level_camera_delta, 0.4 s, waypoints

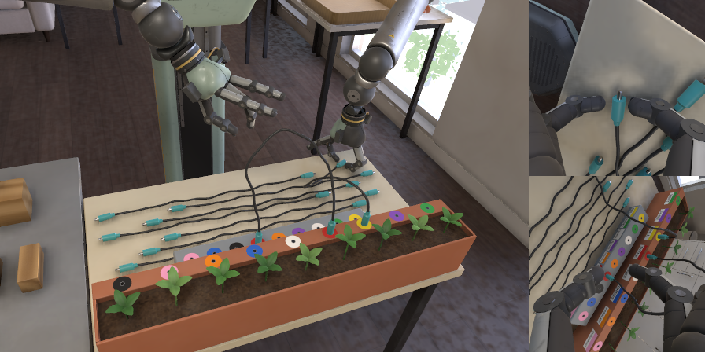R -18 462 705, 62 77 -12, 71 -62 -32, 27, tips 0 -24 145, 23 103 129, 0 21 147, -23 99 132. L 263 711 913, 1 100 1, 68 0 -73, 23, tips 0 21 129, 23 -100 132, 0 -19 130, -23 -103 129. Base. Camera 711, 4 64 77, 100 -7 0

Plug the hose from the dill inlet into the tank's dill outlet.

R500500500500500500501t500500500i500500500m500501500r500503497 L500502500500500500487t500494500i500497497m500509500r500500500 B500500500
